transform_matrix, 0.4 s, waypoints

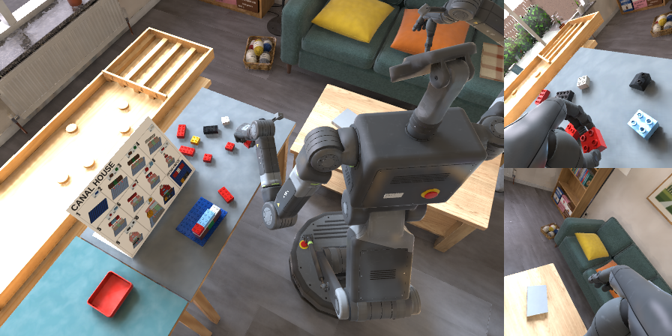R 453 -183 421, 0 0 -100, 100 0 0, 96, tips 15 -12 123, 21 106 124, 4 106 125, -13 107 122, -28 104 102. L 341 432 49, 0 0 -100, -78 -63 -1, 25, tips 15 -28 123, 23 -68 125, 6 -68 124, -9 -40 62, -21 -39 56. Base. Camera -509 416 1207, 53 1 -85, -5 -100 -4
right matrix: 0.000 1.000 0.000 0.453 1.000 0.000 0.003 -0.183 0.003 0.000 -1.000 0.421; gripper: 0.096; thumb: 0.015 -0.012 0.123; index: 0.021 0.106 0.124; middle: 0.004 0.106 0.125; ring: -0.013 0.107 0.122; little: -0.028 0.104 0.102
left matrix: 0.629 -0.777 0.004 0.341 -0.777 -0.629 0.005 0.432 -0.001 -0.006 -1.000 0.049; gripper: 0.025; thumb: 0.015 -0.028 0.123; index: 0.023 -0.068 0.125; middle: 0.006 -0.068 0.124; ring: -0.009 -0.040 0.062; little: -0.021 -0.039 0.056
base: 0.000 0.000 0.000

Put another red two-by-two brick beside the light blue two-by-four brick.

right matrix: 0.000 1.000 0.002 0.452 1.000 0.000 0.003 -0.183 0.003 0.002 -1.000 0.421
left matrix: 0.684 -0.729 0.000 0.259 -0.729 -0.684 -0.005 0.471 0.004 0.003 -1.000 0.092; gripper: 0.011; thumb: 0.018 -0.063 0.109; index: 0.022 -0.049 0.119; middle: 0.005 -0.050 0.117; ring: -0.009 -0.041 0.057; little: -0.021 -0.040 0.053
